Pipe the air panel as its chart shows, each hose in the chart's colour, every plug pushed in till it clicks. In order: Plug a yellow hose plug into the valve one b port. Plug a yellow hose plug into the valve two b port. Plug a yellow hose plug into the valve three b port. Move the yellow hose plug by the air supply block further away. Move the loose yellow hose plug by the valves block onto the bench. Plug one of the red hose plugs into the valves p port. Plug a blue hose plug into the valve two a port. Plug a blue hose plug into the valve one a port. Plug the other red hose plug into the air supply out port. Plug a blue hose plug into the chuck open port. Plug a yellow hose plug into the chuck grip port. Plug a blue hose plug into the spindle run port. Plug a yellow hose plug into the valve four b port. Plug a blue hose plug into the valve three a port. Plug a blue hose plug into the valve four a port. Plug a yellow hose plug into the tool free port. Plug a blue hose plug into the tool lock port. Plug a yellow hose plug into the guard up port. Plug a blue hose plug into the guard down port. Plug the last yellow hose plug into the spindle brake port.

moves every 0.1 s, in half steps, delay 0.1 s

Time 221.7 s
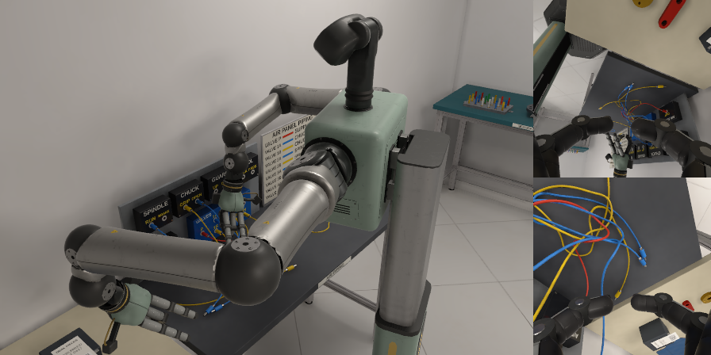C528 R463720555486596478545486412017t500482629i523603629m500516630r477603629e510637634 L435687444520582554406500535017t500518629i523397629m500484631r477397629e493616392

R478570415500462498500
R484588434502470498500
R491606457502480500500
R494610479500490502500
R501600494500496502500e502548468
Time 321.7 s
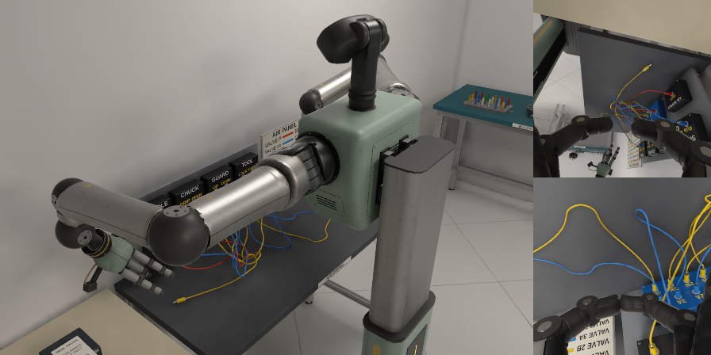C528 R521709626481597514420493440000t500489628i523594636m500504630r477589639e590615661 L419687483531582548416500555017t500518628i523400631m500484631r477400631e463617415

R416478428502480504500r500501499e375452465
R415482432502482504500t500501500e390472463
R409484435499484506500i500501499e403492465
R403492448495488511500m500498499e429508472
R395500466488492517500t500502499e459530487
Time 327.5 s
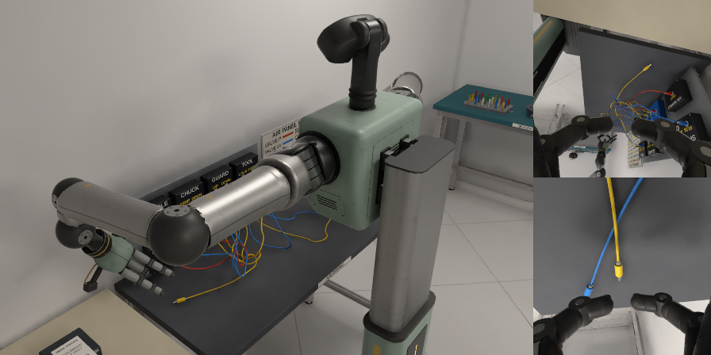C528 R581751686520592534422494562016t500482629i523600631m500516631r477602629e620633656 L419687483531582548416499555017t500518628i523400631m500484631r477400631e463617415

R510550503e484526502
R502528498
hold
hold
R502498500
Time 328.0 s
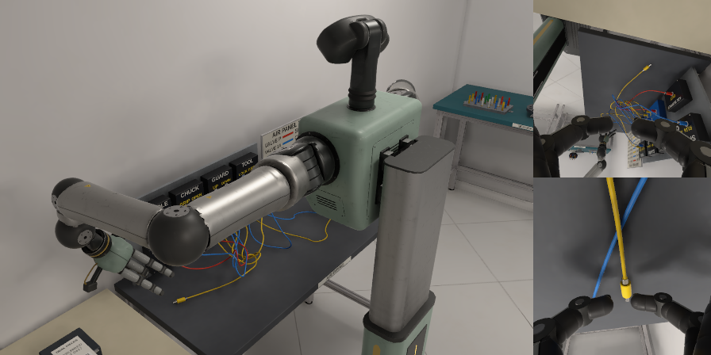C528 R583763688522592533425494566016t500482629i523600631m500516631r477602629e616639656 L419687483531582548416500555017t500518628i523400631m500484631r477400631e463617415

hold
R498508500
R492524501500498500500
R490532501500496500500
R492534499
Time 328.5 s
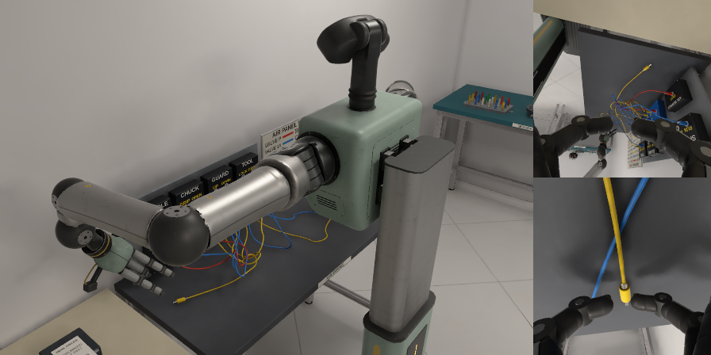C528 R582765688522592533424494565016t500482629i523600631m500516631r477602629e614640657 L419687483531582548416500555017t500518628i523400631m500484631r477400631e463617415

R498524500
hold
Ri500502498
hold
hold
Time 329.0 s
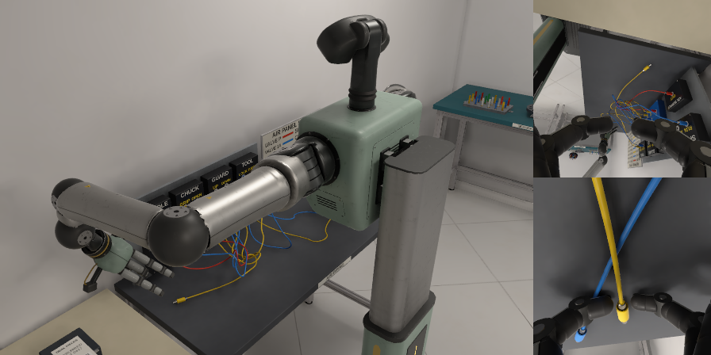C528 R581770688521592534424494564016t500482628i523601631m500516631r477602629e611643657 L419687483531582548416499555017t500518628i523400631m500484631r477400631e463617415

Rt500503501m500496500
Rt500504501m500495500
Rt500504501m500495500
Rt500504500m500494499
Rt500504500m500495499
Rm500495500
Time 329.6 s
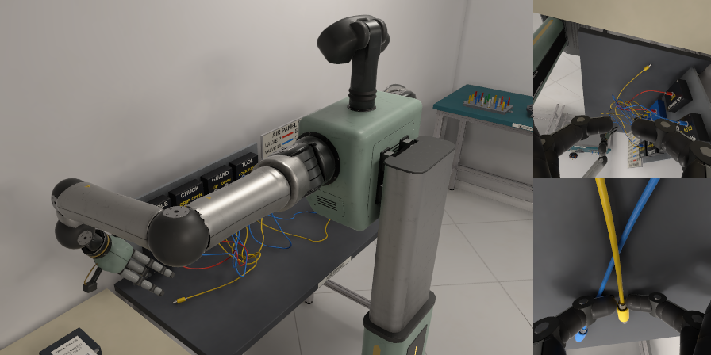C528 R581770688521592534424494564007t500486629i523601631m500510631r477602629e611643657 L419687483531582548416500555017t500518628i523400631m500484631r477400631e463617415

Rt500504500m500495500
Rt500501499i500501499m500497498
Rt500503498i500499500m500494496r500498502
Rt500504498i500498502m500493496r500496503
R502498500t500505498i500497503m500492496r500495504
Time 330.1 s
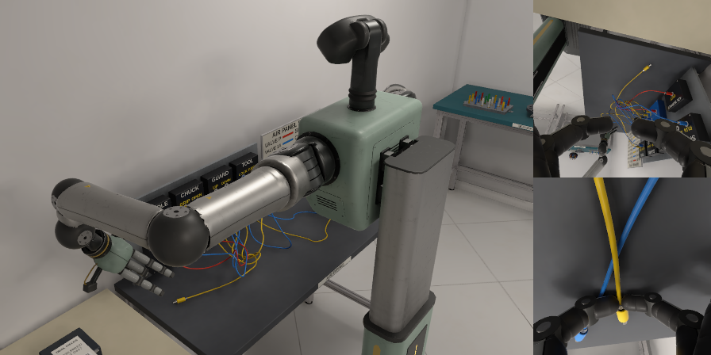C528 R581770688521592534424494564002t500488629i523600631m500507631r477602630e611643657 L419687483531582548416500555017t500518628i523400631m500484631r477400631e463617415

R504490500500500500500i500496503m500491495r500496503
R502476498500498500500t500506497i500495504r500494505
R501458494500492502500t500507496i500495504m500490493r500494505
R499452488498486504500t500505497i500493505m500492495r500493505
R500454482496478504500r500496503
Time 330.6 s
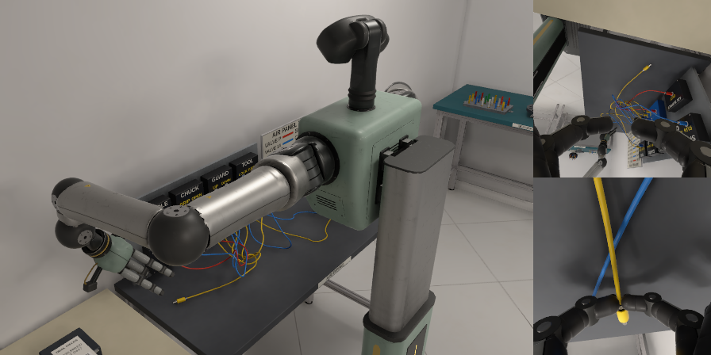C528 R581765688519592534422493562001t500488629i523595635m500507631r477594636e616640656 L419687483531582548416500555017t500518628i523400631m500484631r477400631e463617415

R500466484496480504500i500495503r500498502
Ri500495503r500497502
R500498498500498500500i500495503r500498501
Ri500495503r500498501
Ri500496502r500498501
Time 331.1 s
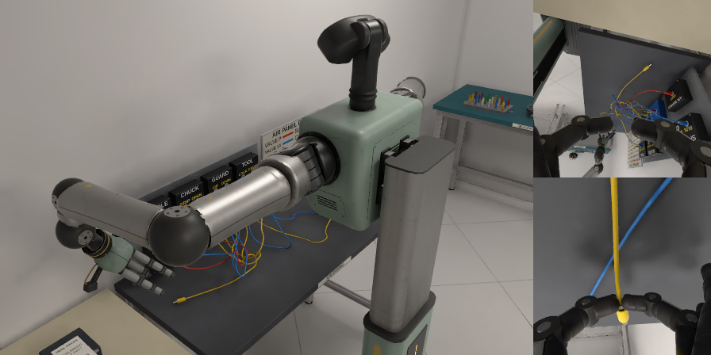C528 R580758685513593534415493553001t500488629i523587641m500507631r477588640e623636654 L419687483531582548416499555017t500518628i523400631m500484631r477400631e463617415

R497490494500494500500r500497502
R486478480498484502500i500497501r500496502
R470462462496472504500
R454444444494458503500i500497501e523476493
R445434435494452501500i500497501r500498501
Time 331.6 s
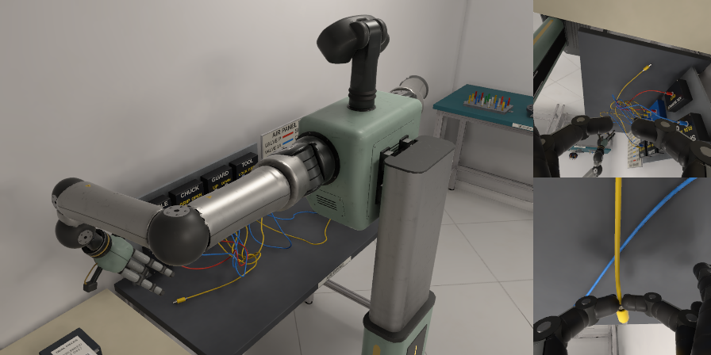C528 R577754681508594534410493542001t500488629i523581644m500507631r477583643e627634653 L419687483531582548416500555017t500518628i523400631m500484631r477400631e463617415

R439432433494450501500t500506497m500490494r500497501
R438434430494452501500t500507496m500489493
R436436430494454499500t500508495m500487492r500497501
R435436432494458499500t500509495m500486491r500497501
R435438432494460499500t500510494m500484490
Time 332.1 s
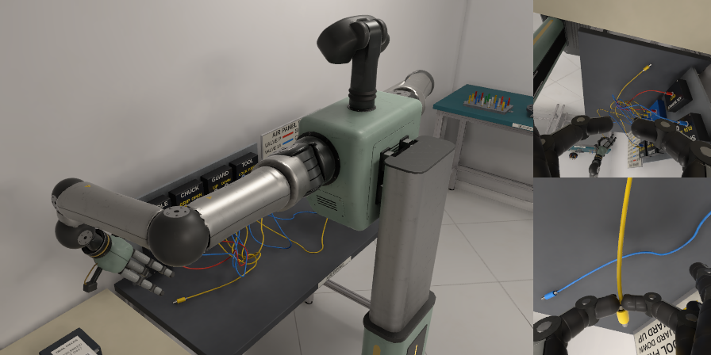C528 R559736662493596528400493498001t500488629i523578645m500507631r477580644e629629653 L419687483531582548416500555017t500518628i523400631m500484631r477400631e463617415

R434438430494462499500e443478522
R434438428494462499500m500484489e435472525
R432440430494462497500t500510494
R430444429496464498500t500509495m500487491
R426448429496466500500t500506497i500502500m500490494r500502499
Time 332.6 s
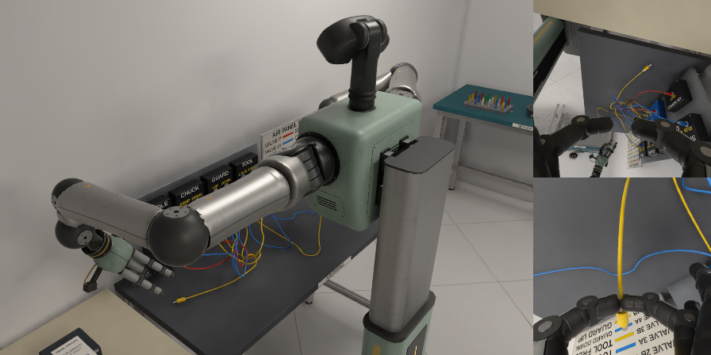C528 R541719643485597519407493463000t500489629i523578645m500505631r477578645e614624658 L419687483531582548416500555017t500518628i523400631m500484631r477400631e463617415

R424456427498470500500t500504498i500505498m500494497r500505498e390458511
R422464426500474500500i500506497r500507497e375446502 Le498502502
R420470428500476500500i500505497r500506497e372454489
R418476428500480500500e374456477
R416478428502482502500t500505497i500499500m500493495r500499500e375456467
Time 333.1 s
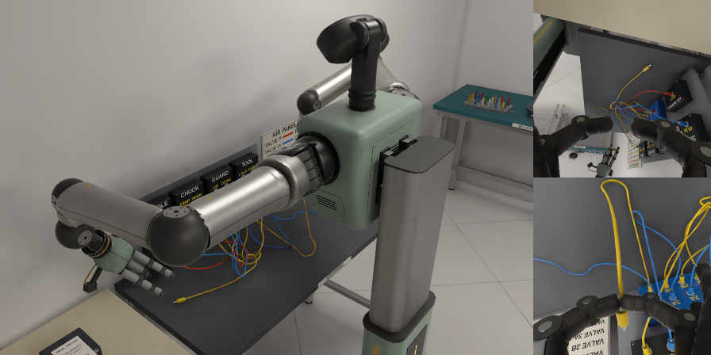C528 R519708624481597514421493439000t500489629i523584642m500505631r477584642e583613660 L419687483531582548417500555017t500518628i523400631m500484631r477400631e463617415

R415484432502484504500i500496502m500492495r500496502e391472465
R409486437499484508500i500495503r500495502e409488465
R401492448495486511500e433508474
R395498466488490517500i500497502r500497502e457530485
R398512490486496520500t500506497e486548502
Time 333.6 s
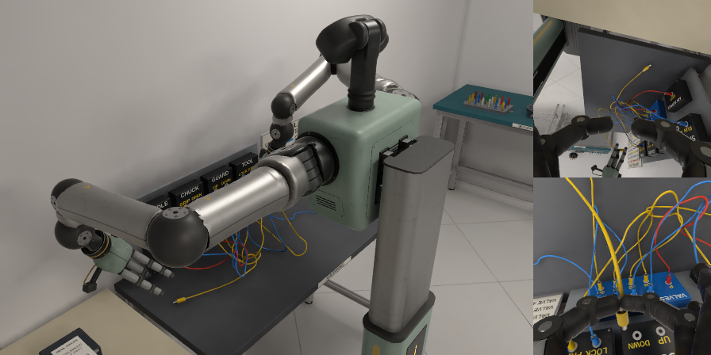C528 R493704606474596510432490428000t500489629i523581644m500505631r477580644e555607651 L419687482531582548416500555017t500518628i523400631m500484631r477400631e463617415

R400526514483500522500t500507496m500490494e497560508
R412536532486502518500m500489493e503556508
R433540541493502511500t500508495m500487492r500499500e496542502
R456536535497500506500t500509494m500486490
R473526525t500510494m500485490
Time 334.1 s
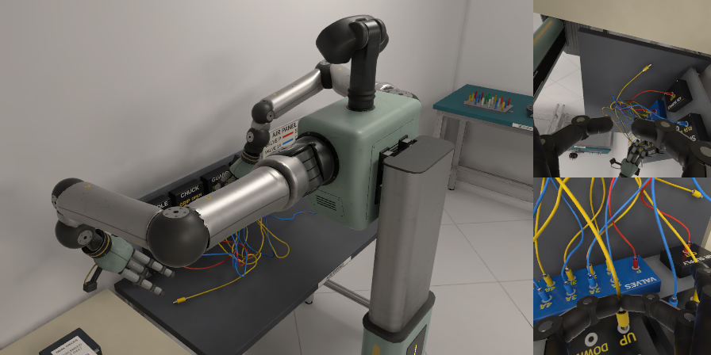C528 R467711609461592499435472429000t500489629i523579645m500505631r477578645e552619651 L419687483531582548417500555017t500518628i523400631m500484631r477400631e464617415

R488514517t500509495m500487491
R497504508t500506497m500491495
Rt500504498i500501499m500494497r500502499
Ri500504498m500494496r500505498
R504500500i500505497r500506497
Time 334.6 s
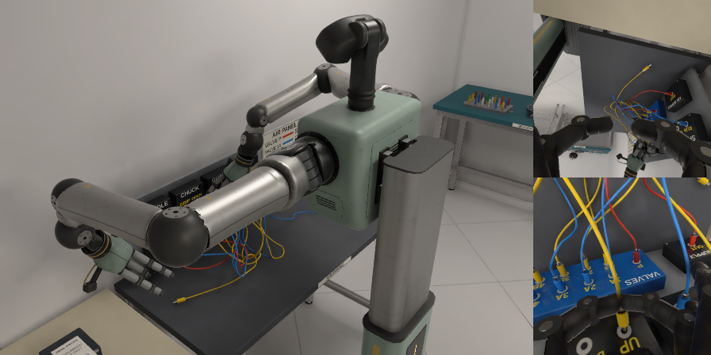C528 R463715612460592499436471429000t500489630i523579645m500505631r477578645e551622651 L419687483531582548416500555017t500518628i523400631m500484631r477400631e464617415

Rt500505497m500493495
Ri500500499m500492495r500501500
R504498500i500497501r500497502
hold
Ri500497502
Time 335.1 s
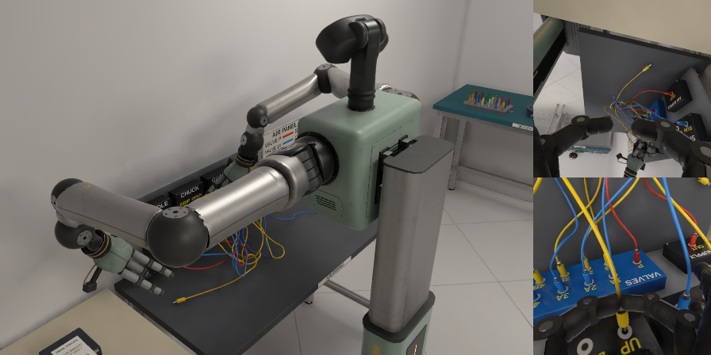C528 R463715612460592499436471429000t500489630i523581643m500505631r477582643e551622651 L419687483531582548416500555017t500518628i523400631m500484631r477400631e464617415

hold
Ri500498501r500498501
hold
R498500504492500499500
R493500509486500498500
R493498509490500499500
R495498507
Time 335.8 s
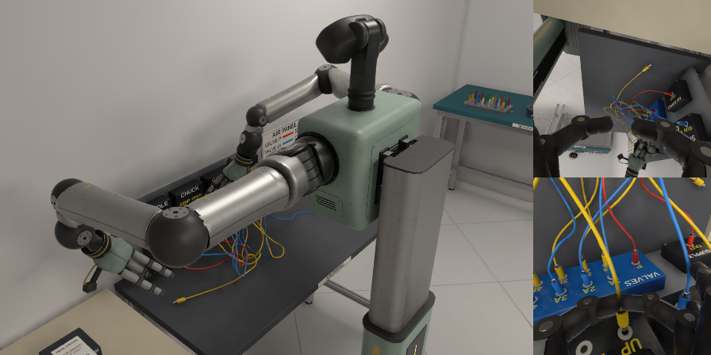C528 R462716613461592494435468431000t500489630i523578645m500505631r477579645e552623651 L419687483531582548416500555017t500518628i523400631m500484631r477400631e464617415

R498498504
R498498504
R497498506
R497498506
Rt500506496m500491494r500499500
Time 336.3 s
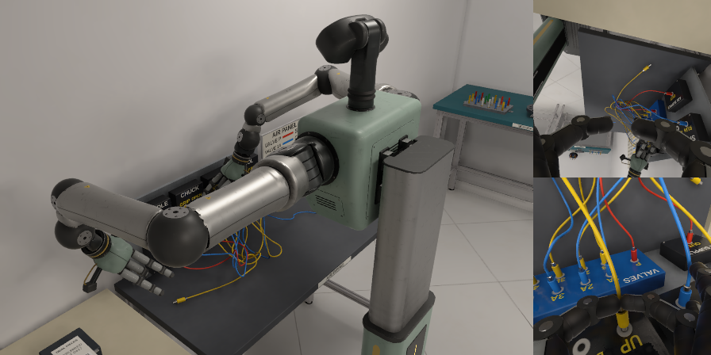C528 R460716614461592493435467431000t500489630i523578645m500505631r477579645e552623651 L419687483531582548416500555017t500518628i523400631m500484631r477400631e464617415

Rt500507496m500489493
R500498504t500508495m500488492r500499500
Rt500507496m500489493
Rt500505497i500504498m500493495r500504498
R497496508t500504498i500509496m500493496r500509496
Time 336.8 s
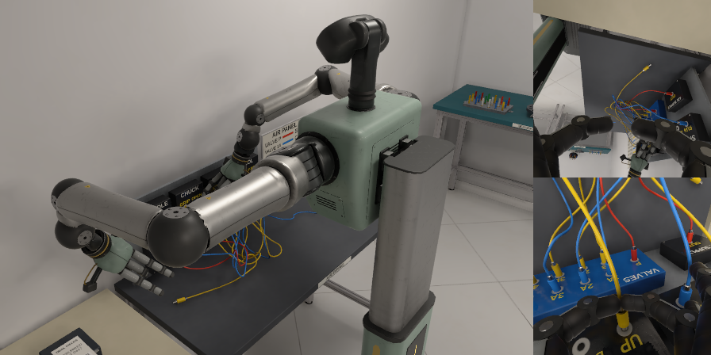C528 R460716615461592493435467431000t500489629i523578645m500505631r477578645e551623651 L419687483531582548416500555017t500518628i523400631m500484631r477400631e463617415

R493496511i500511495r500511494
R488496517i500509495r500509495
R486496520
R481492524t500506497m500491495
R477492527t500506496i500499500m500490494r500499500
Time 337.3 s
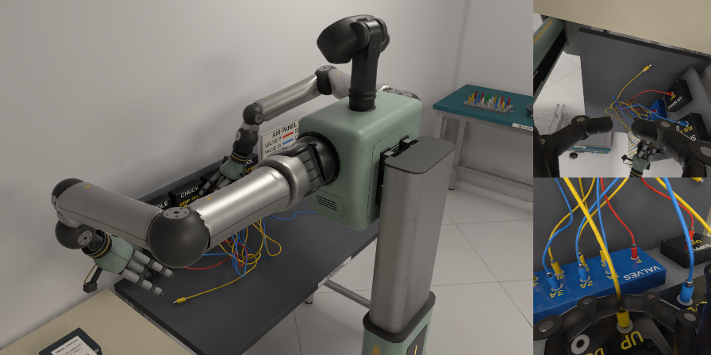C528 R459716616462592492435467431000t500489630i523590639m500506632r477590639e551623651 L419687482531582548417499555017t500518628i523400631m500484631r477400631e463617415

R481494522
R484492520t500507496i500498502m500488493r500498501
R493496511t500508495i500498502m500487491r500498502
R500496504t500509495i500496502m500486491r500497502
R504500496i500499500r500495503e496492498
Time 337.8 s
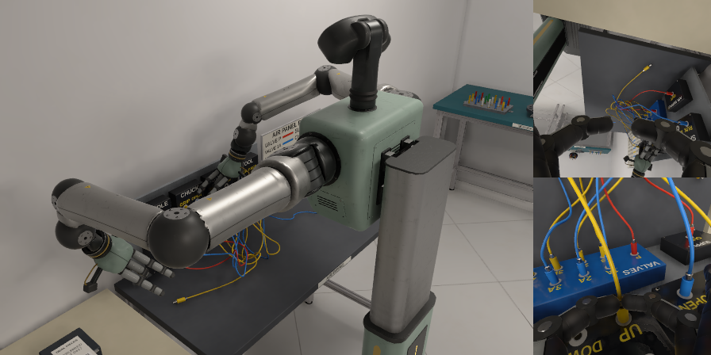C528 R457715618462592492436467431001t500489629i523589640m500507632r477589639e550623650 L419687482531582548416499555017t500518628i523400631m500484631r477400631e463617415

R509502491t500510494i500498501m500485490r500496502e494496497
R509502491i500496502m500484489r500495503
Rt500511494i500495503m500483489r500495503
Rt500511493i500495502m500482488r500495503
Ri500496502
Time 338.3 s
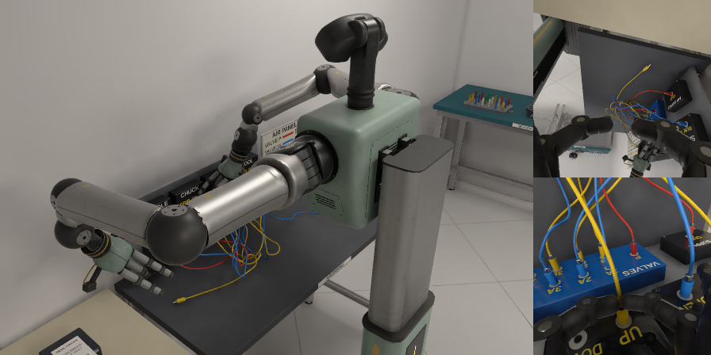C528 R458715617461592493435467431001t500489630i523583643m500507632r477584642e551623651 L419687483531582548417500555017t500518628i523400631m500484631r477400631e463616415

R504498498500500500500
hold
Ri500498501r500498501
R504498498
R504498500
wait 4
Rt500509494i500502499m500485489r500502499
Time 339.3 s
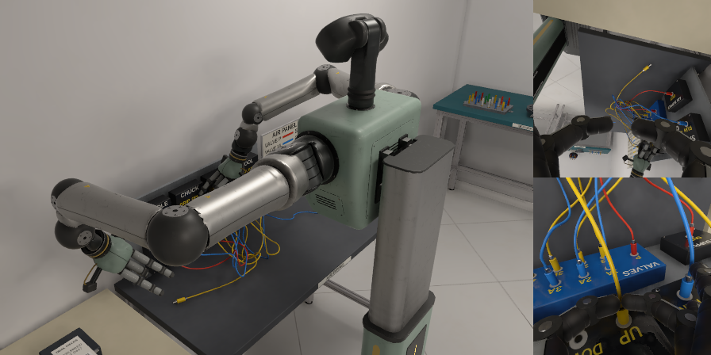C528 R458715617461592493435467431000t500489630i523578645m500507632r477580645e551623650 L419687483531582548416500555017t500518628i523400631m500484631r477400631e464616415

Rt500503496i500512493m500495494r500505497
Rt500496499i500520488m500506497r500513492
Rt500493500i500517489m500509499r500520486
Rt500493500i500512491m500509500r500517487
R502498500t500496500i500507494m500505501r500510492
Rr500505496
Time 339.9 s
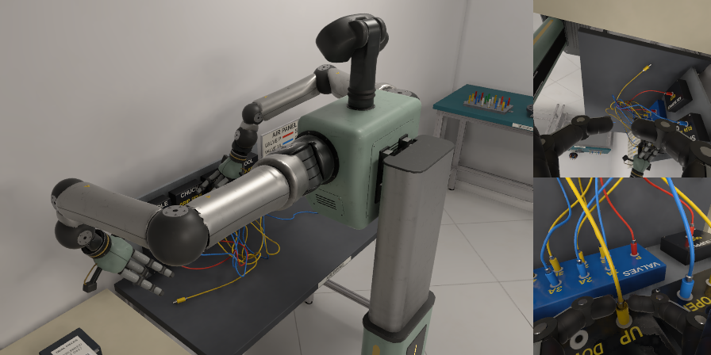C528 R458715617461592493435467431013t500484629i523598633m500514630r477598633e551623651 L419687483531582548417500555017t500518628i523400631m500484631r477400631e464616415

Rr500502499
R511490493
R522476482
R550460484502508498500
R582450491502518498500
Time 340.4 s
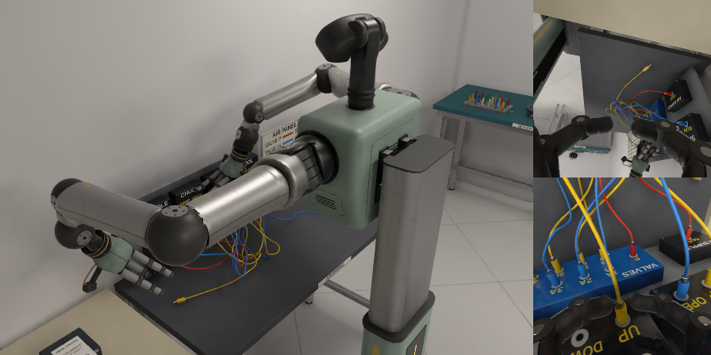C528 R460713615461592493435467431017t500482629i523602629m500516631r477603629e552622651 L419687483531582548417500555017t500518628i523400631m500484631r477400631e463616415

R606460510504530498500
R617478532506540497500e568476524
R621494548507548495500e564480520
R618502558507550495500e566490518
R613508564505550495500e563494513
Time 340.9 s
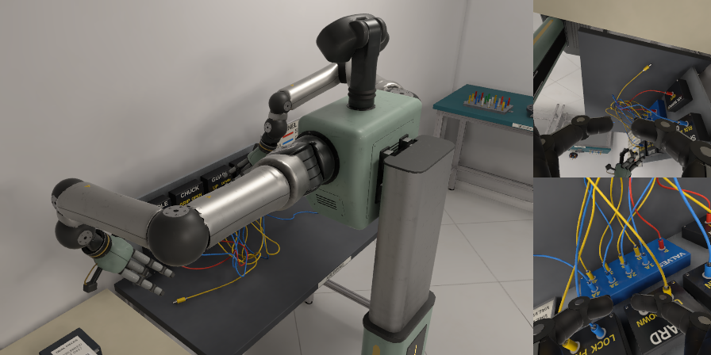C528 R487705620463592509417471453017t500482629i523602629m500516631r477603629e569615657 L419687483531582548417499555017t500518628i523400631m500484631r477400631e463616415

R609510567505552495500
R610512571505552493500e558492507
R610514573505552493500e554482502
R608520573505552493500e556492503
R609528571503550492500e558508501
